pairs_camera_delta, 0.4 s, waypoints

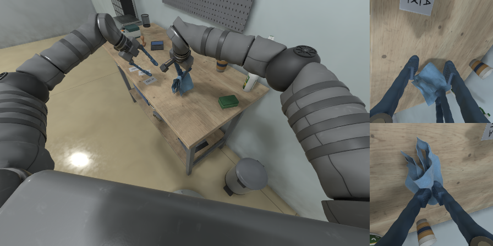R -16 -254 663, -1 15 99, -77 -64 9, 2. L -181 -297 680, 51 27 82, 54 -84 -6, 49. Camera 1416, 0 -58 -82

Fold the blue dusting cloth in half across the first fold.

R: position x=+53 y=+65 z=+20 rotation rx=+8.8 ry=-10.4 rz=+7.1 grip=-2 | L: position x=+0 y=+0 z=+0
